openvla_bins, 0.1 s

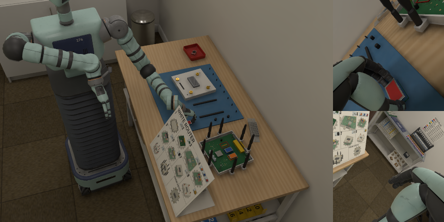R -267 -12 1423, -2 67 74, 39 69 -61, 81, tips 13 -10 103, 18 89 104, 3 90 105. L 121 63 1806, -4 67 74, -95 20 -23, 35, tips 13 -14 105, 18 -62 105, 3 -62 105. Base. Camera 1405, 2 -67 -74

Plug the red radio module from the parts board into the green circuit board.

128 128 128 128 128 128 255 128 128 128 128 128 128 128 128 128 128 125 124 128 128 128 63 128 128 128 128 128 128 128 128 128 128 128 128
